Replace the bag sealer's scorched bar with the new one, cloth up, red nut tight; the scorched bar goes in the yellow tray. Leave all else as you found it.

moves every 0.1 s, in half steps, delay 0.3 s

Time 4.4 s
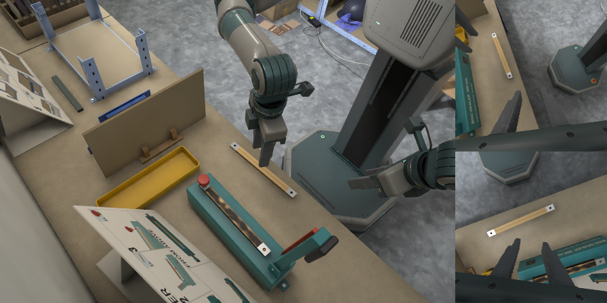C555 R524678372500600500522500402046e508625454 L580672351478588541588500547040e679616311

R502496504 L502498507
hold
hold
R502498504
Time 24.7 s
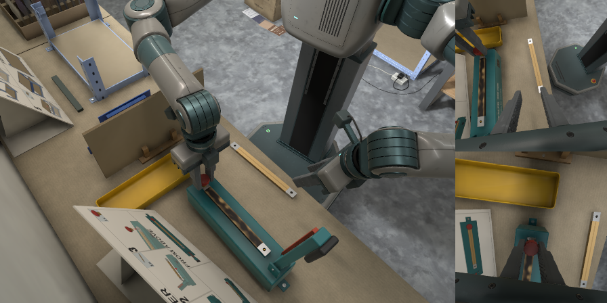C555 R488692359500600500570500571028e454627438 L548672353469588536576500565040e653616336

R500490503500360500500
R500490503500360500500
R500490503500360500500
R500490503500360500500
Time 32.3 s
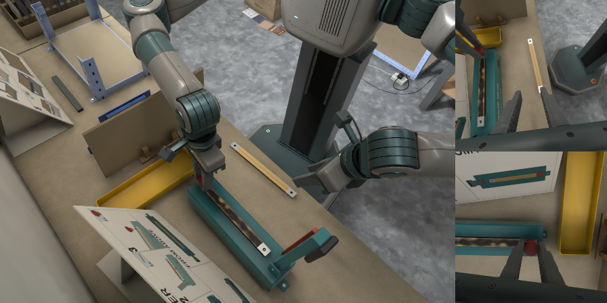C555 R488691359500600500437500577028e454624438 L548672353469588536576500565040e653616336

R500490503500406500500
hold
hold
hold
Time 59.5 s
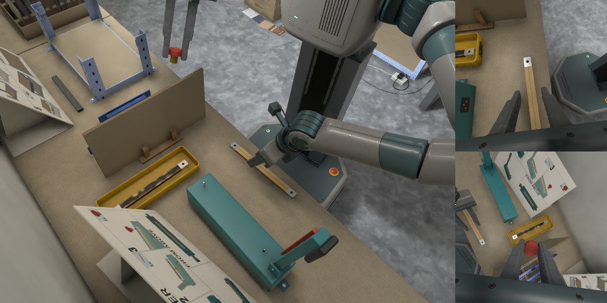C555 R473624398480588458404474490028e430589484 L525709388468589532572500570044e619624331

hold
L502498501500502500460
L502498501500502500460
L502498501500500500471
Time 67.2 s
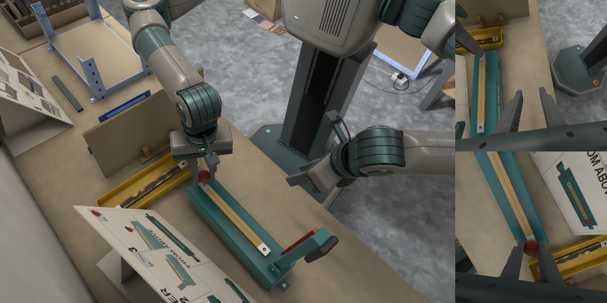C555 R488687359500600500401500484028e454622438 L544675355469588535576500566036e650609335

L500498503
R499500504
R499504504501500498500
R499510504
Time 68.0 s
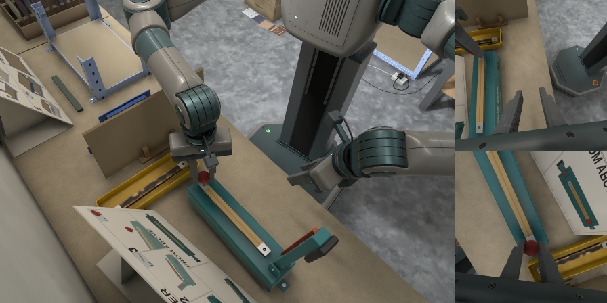C555 R488689359501600500401501484028e454624438 L545675355469588536576500565036e650610335

R502504504500500500500
hold
hold
R500502503500516500500
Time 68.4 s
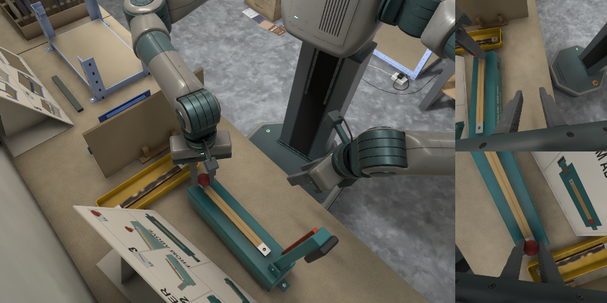C555 R488691359500600500401500484028e454624438 L545675355469588536576500565036e650610335

R500502503500538500500
R500502503500574500500
R500502503500606500500 L500498503
R500502503500626500500
R502502504500634500500
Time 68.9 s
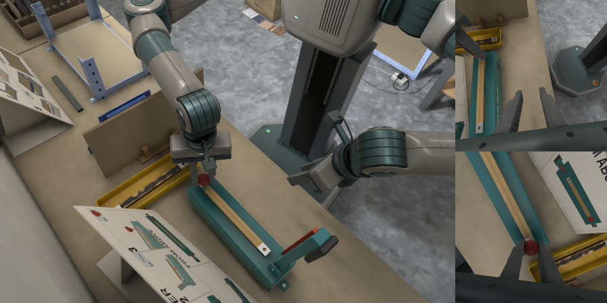C555 R488691359500600500400500492028e454624438 L545675355469588536576500565036e650610335

R502502504500636500500
R502500504500638500500
R502500504500638500500
R502500504500638500500
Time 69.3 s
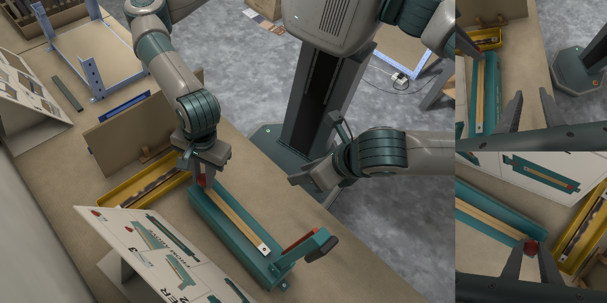C555 R488691359500600500423500564028e455626438 L545675355469588536576500565036e651610335

R502500504500638500500
R500500503500638500500
R500500503500638500500
R500500503500638500500
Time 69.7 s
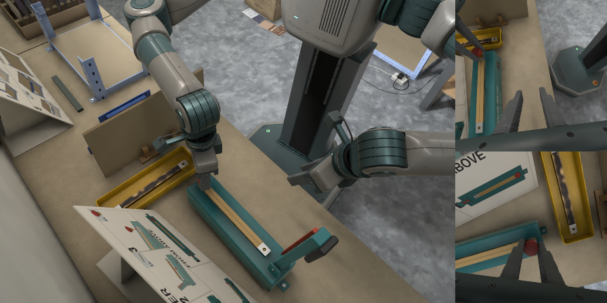C555 R488691359500600500493500600028e454627438 L545675355469588536576500565036e651610335

R500500503500638500500
R502500501500638500500
R502500501500638500500
R502500501500638500500
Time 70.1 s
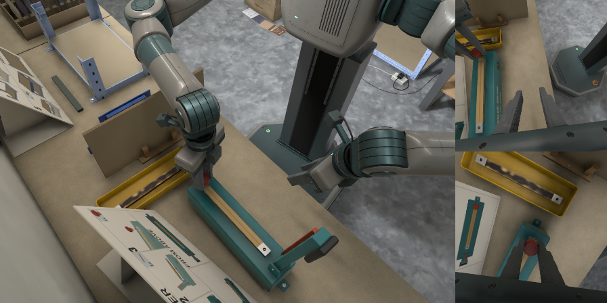C555 R488691359500600500568500573028e455628438 L545675355469588536576500565036e651610335

R500500503500638500500
R500500503500638500500
R500500503500638500500
R500500503500638500500
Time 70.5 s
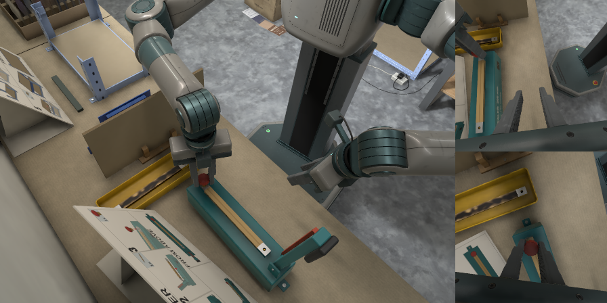C555 R488691359500600500600500501028e455630438 L545675355469588536576500565036e651610335

R500500503501638498500
R500500503501638498500
R500500503500636500500
R500500503500636500500e511522493
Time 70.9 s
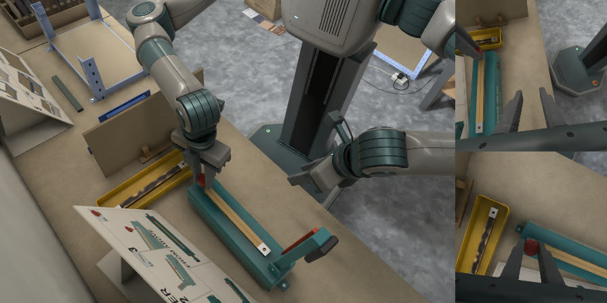C555 R488691359500600500570500428028e455632438 L545675355469588536576500565036e651610335

R500500503501636498500
R500498503501632498500
R500494503500608500500
R500490503500578500500
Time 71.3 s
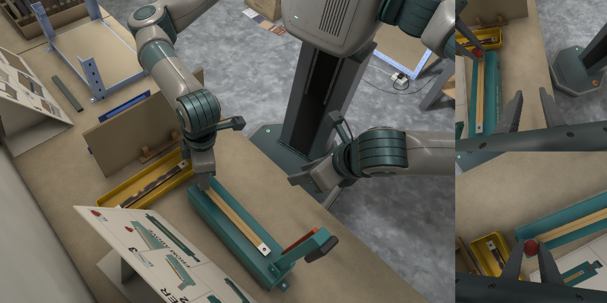C555 R488691359500600500496500400028e456635438 L545675355469588536576500565036e651610335

R500490503500544500500
hold
hold
hold
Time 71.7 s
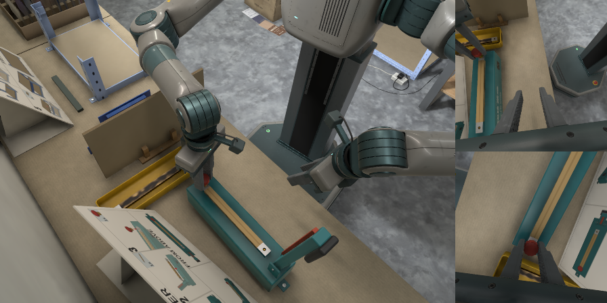C555 R488691359500600500443500418028e457637438 L545675355469588536576500565036e651610335

hold
R500494503501484498511
R500496503501462498500
R502498504500424500500
R502504504500392500500
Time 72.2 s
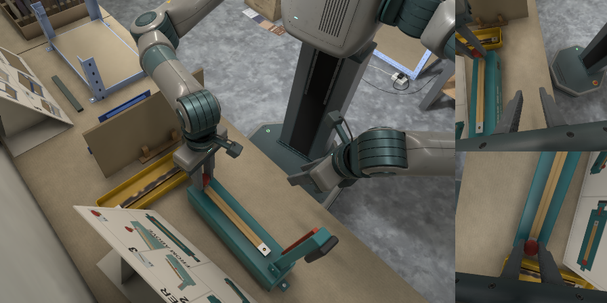C555 R488691359500600500436500423028e457637438 L545675355469588536576500565036e651610335

R499502504500372500500
R497500503500364500500
R499498504498362499500
R500498503498360499500
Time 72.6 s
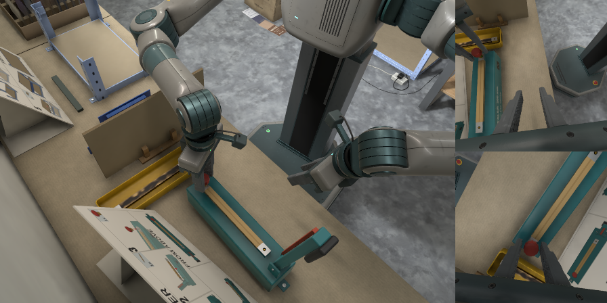C555 R488691359500600500468500405039e457636438 L545675355469588536576500565036e651610335

R500498503500360500500
R500498503500360500500
R500498503500362500500
R500498503498362499500
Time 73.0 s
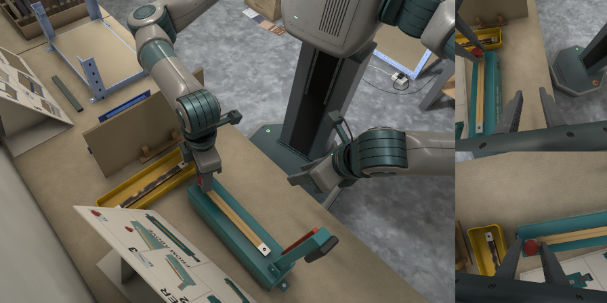C555 R488691359500600500556500417039e455632438 L545675355469588536576500565036e651610335

R500498503500362497500
R500498503501360498500
R500498503500360500500
R500496503498360499500
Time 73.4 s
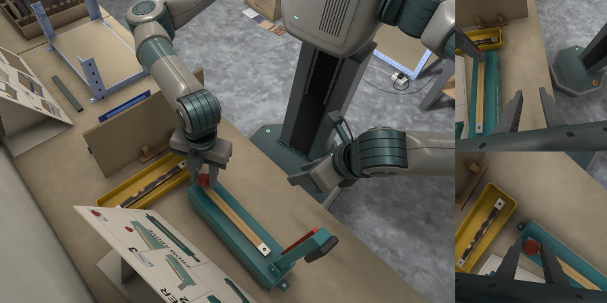C555 R488691359500600500597500475039e455630438 L545675355469588536576500565036e651610335

R500498503498362499500
R499496504498362499500
R500498503500362500500
R499498504500360500500
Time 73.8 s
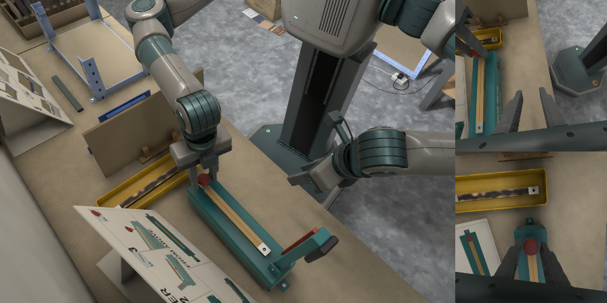C555 R488691359500600500584500555039e455628438 L545675355469588536576500565036e651610335

R500498503500360500500
R500498503500360500500
R500498503500362500500
R500498503500362500500
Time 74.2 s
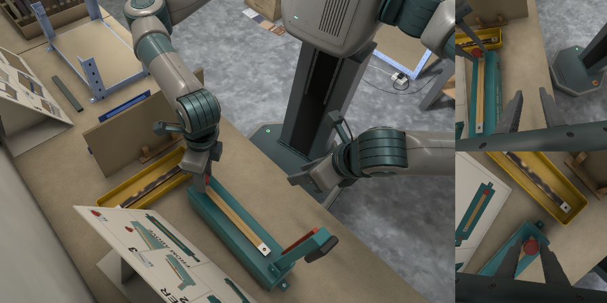C555 R488691359500600500506500600039e454626438 L545675355469588536576500565036e651610335

R500498503500362500500
R500498503500360500500
R499498504500360500500
R499498504501368498500
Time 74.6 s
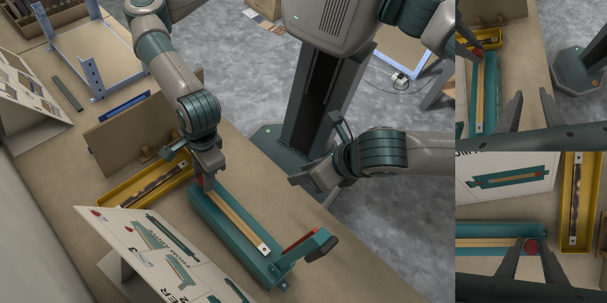C555 R488691359500600500431500572039e454624438 L545675355469588536576500565036e651610335

R500498503501408498500
R500498503500452500500
hold
R500498503498496499461
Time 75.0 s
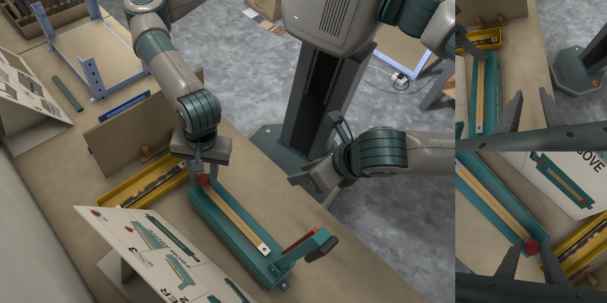C555 R488691360500600501400500500039e454623438 L545675355469588536576500565036e651610335

hold
hold
R502498504500500500500
R502498504500504500500
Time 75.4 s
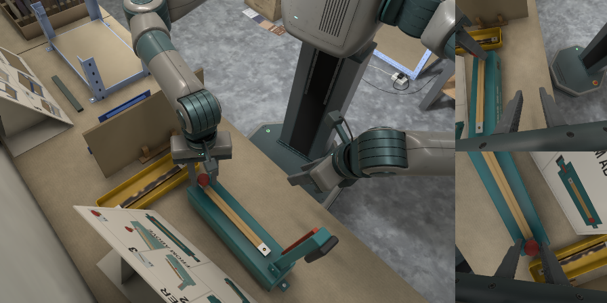C555 R488691359500600500401500487029e454623438 L545675355469588536576500565036e651610335

R502498504500516500500
R502500504500538500500
R502500504500574500500
R502500504500608500500
R502500504500630500500e504516498
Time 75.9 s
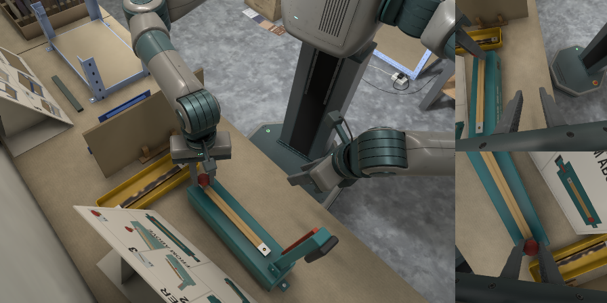C555 R488691359500600500401500489029e454623438 L545675355469588536576500565036e651610335

R502500504500638500500
R502500504500640500500
R502500504500640500500
R502500504500642500500
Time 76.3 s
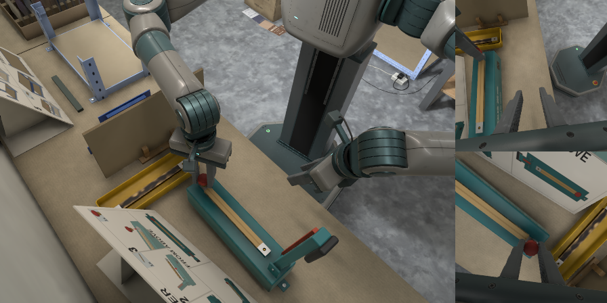C555 R488691359500600500409500542029e454624438 L545675355469588536576500565036e651610335

R502498504500642500500
R502498504502642501500
R503498503502640501500
R503498503502640501500
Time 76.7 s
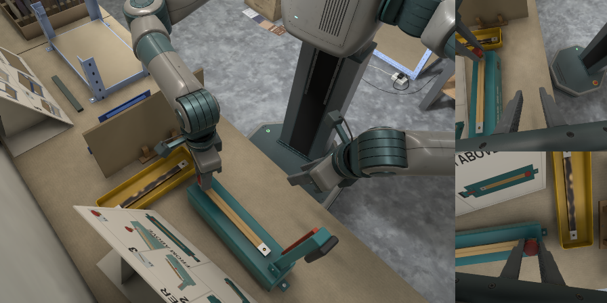C555 R488691359500600500469500595029e454626438 L545675355469588536576500565036e651610335

R503498503500640500500
R503498503500642500500
R503498503500642500500
R502498501500642500500
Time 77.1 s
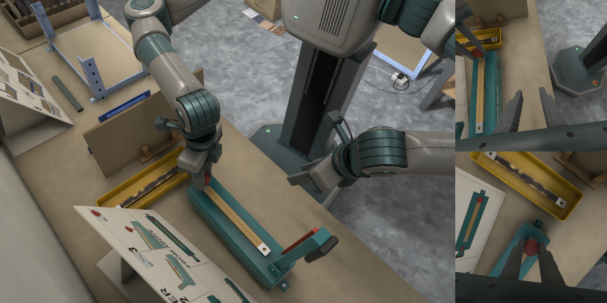C555 R488691359500600500550500587029e455627438 L545675355469588536576500565036e651610335

R502498501500642500500e508522496
R502498501500642500500
R502498501500642500500
R502498501500640500500
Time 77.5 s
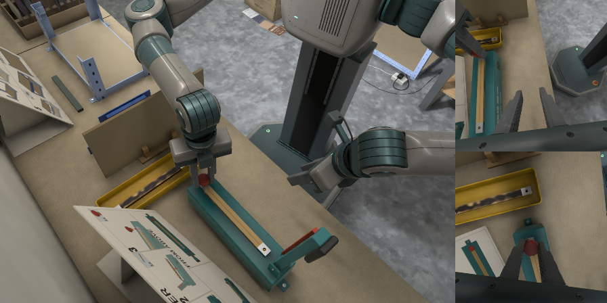C555 R488691360500600500599500511029e455629438 L545675355469588536576500565036e651610335

R502498501500640500500
R500498503500640500500
R500498503500642500500
R500498503500642500500
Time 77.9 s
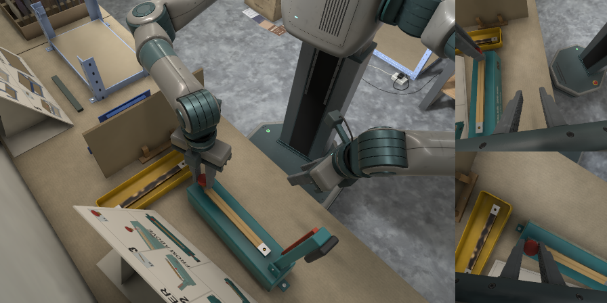C555 R488691360500600500581500442029e455632438 L545675355469588536576500565036e651610335

R500498503500640500500
R500498503500640500500
R500498503500632500500
R500498503500594500500
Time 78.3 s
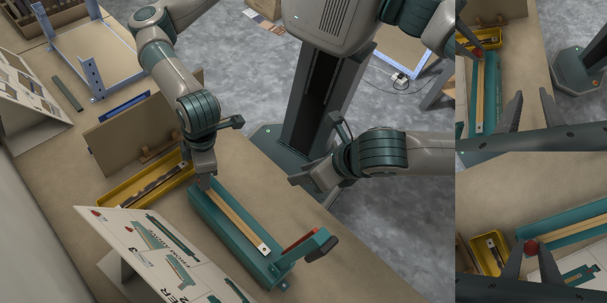C555 R488691359500600500512500401029e456634438 L545675355469588536576500565036e651610335

R500498503500550500500
hold
hold
hold
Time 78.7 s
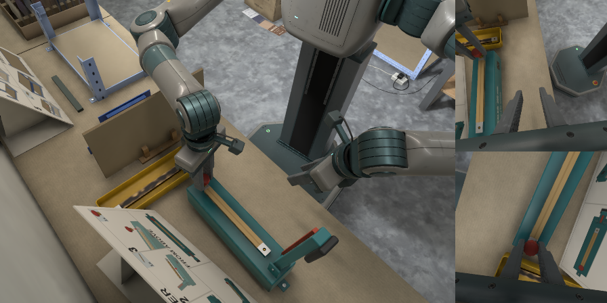C555 R488691359500600500440500420029e457637438 L545675355469588536576500565036e651610335

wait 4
R499498504
hold
hold
R499498504500484500511
R499498504500462500500
R500498503500424500500
R500498503500392500500
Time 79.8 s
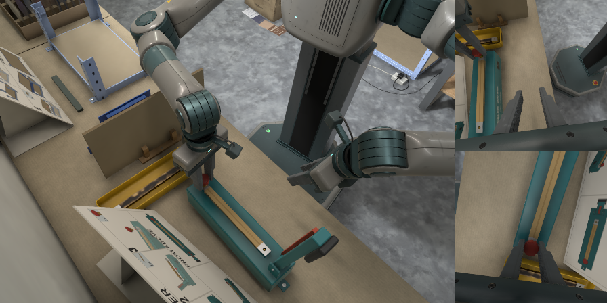C555 R488691359500600500434500424029e457637438 L545675355469588536576500565036e651610335

R500496503500372500500
R499496502500364500500
R500498503500362500500
R500498503501360498500
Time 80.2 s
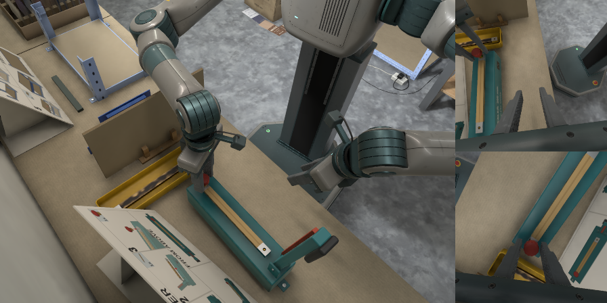C555 R488691360500600500466500406040e456636438 L545675355469588536576500565036e651610335

R499498504498360499500
R500496503498360499500
R499498504498360499500
R500498503500360500500
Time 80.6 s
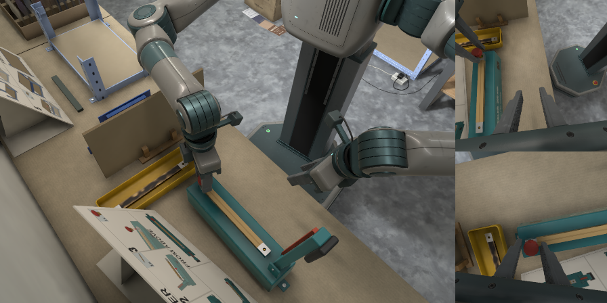C555 R488691359500600501554501416040e456632438 L545675355469588536576500565036e651610335

R500498503500360500500
R500498503500360500500
R500498503500362497500
R500498503500362497500
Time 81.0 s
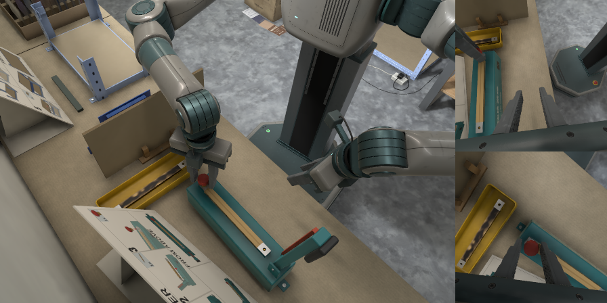C555 R488691360500600500596500474040e455630438 L545675355469588536576500565036e651610335

R500498503498360499500
R500496503500360500500
R500496503500360500500
R500498503500360500500
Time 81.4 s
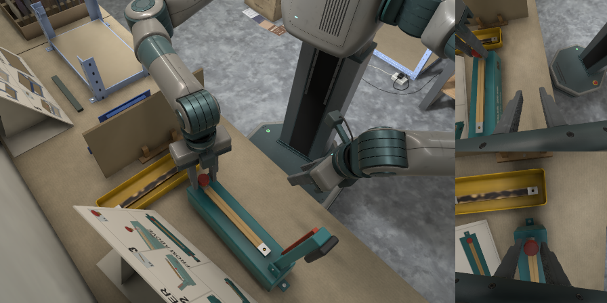C555 R488691360500600500579499562040e455627438 L545675355469588536576500565036e651610335

R500500503500360500500
R499498504498360499500
R500498503498362499500
R499498504500362500500
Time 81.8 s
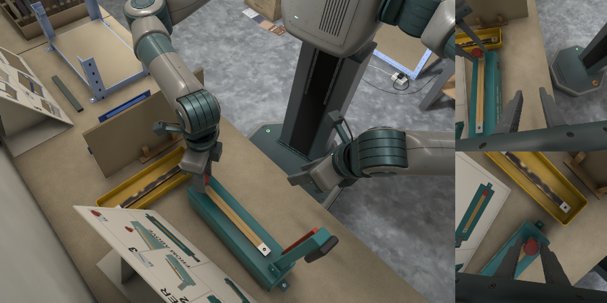C555 R488691359500600500517500598040e455626438 L545675355469588536576500565036e651610335

R500498503500360500500
R500496503500360500500
R500496503500360500500
R500498503500368500500
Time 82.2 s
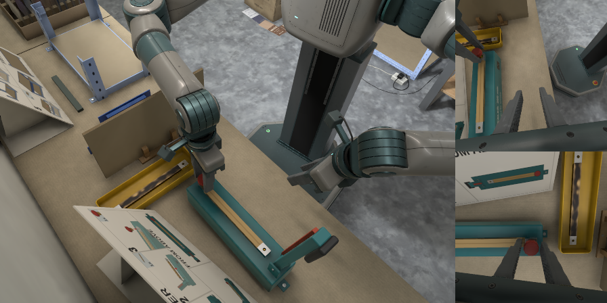C555 R488691360500600500431500573040e454624438 L545675355469588536576500565036e651610335

R500498503500406500500
hold
hold
R499498504500498500461
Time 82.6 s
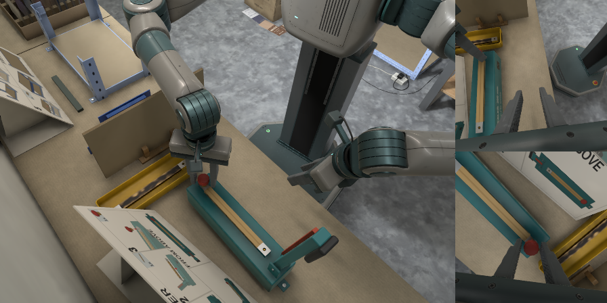C555 R488691360500600500400500500040e454623438 L545675355469588536576500565036e651610335

hold
hold
hold
R500498503500502500500
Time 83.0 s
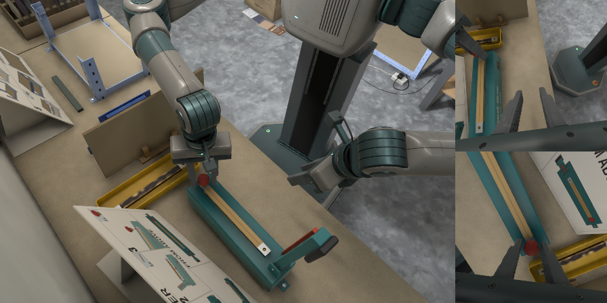C555 R488691359500600500401500488029e454623438 L545675355469588536576500565036e651610335

R500500503500516500500
R500500503500538500500
R500500503500574500500
R500500503500606500500e504516498
R500500503500628500500
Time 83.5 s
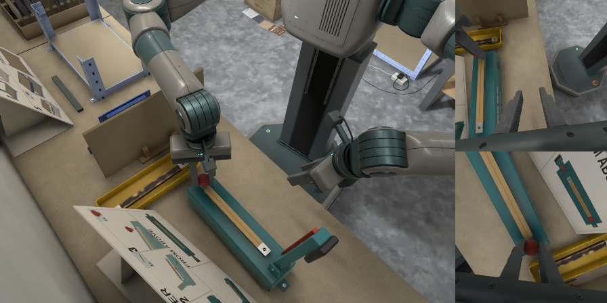C555 R488691359500600501400500490028e454623438 L545675355469588536576500565036e651610335

R500500503500638500500
R500500503500640500500
R500500503500640500500
R500500503500640500500
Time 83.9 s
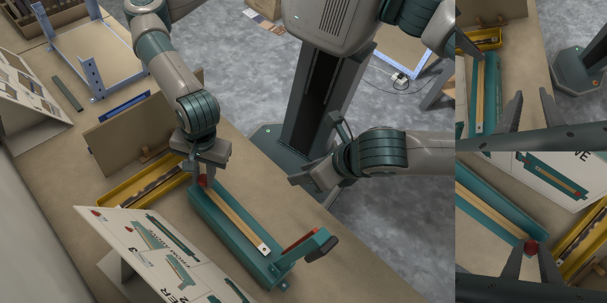C555 R488691359500600500414500552028e454625438 L545675355469588536576500565036e650610335

R500500503502640501500
R500500503502640501500
R500500503502640501500
R500500503502640501500
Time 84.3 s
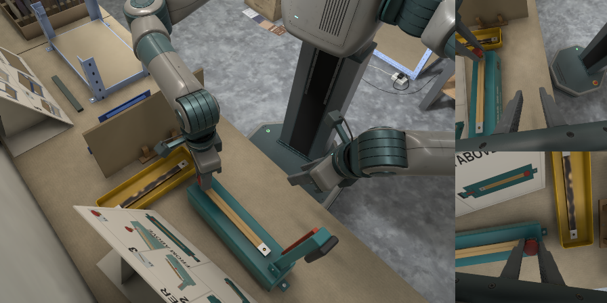C555 R488691359500600500481500598028e454626438 L545675355469588536576500565036e650610335

R499500504502640501500
R499500504502640501500
R500500503502640501500
R500500503500640500500
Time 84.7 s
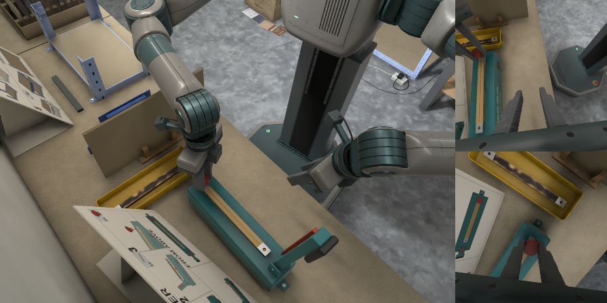C555 R488691359500600500551500586028e454627438 L545675355469588536576500565036e650610335

R500500503500640500500
R500500503500640500500
R500500503500640500500e508524496
R500500503500640500500
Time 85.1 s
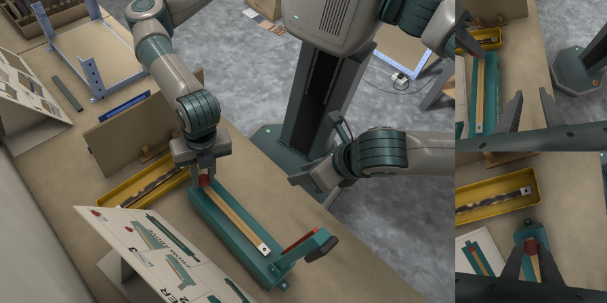C555 R488691359500600500598500520028e455629438 L545675355469588536576500565036e651610335

R500500503500640500500
R500500503500640500500
R500500503500640500500
R500500503500640500500
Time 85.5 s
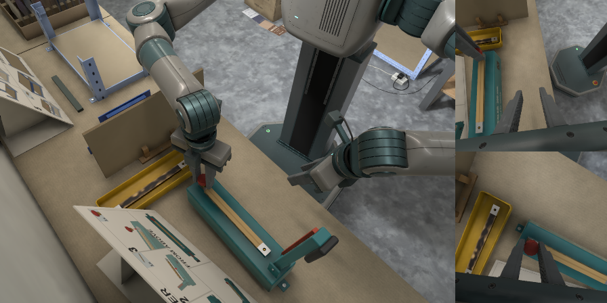C555 R488691359500600500574500433028e456632438 L545675355469588536576500565036e651610335

R500498503500640500500
R500498503500640500500
R500498503500632500500
R500498503500594500500
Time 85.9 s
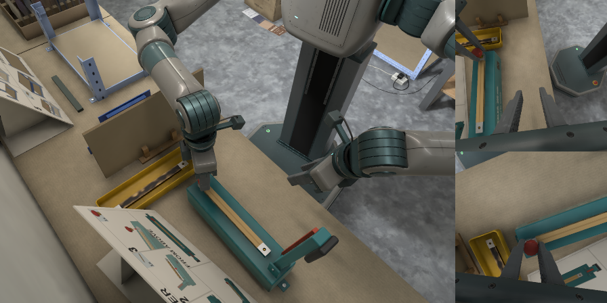C555 R488691359500600500500500400028e456635438 L545675355469588536576500565036e651610335

hold
R500498503500516500500
hold
hold
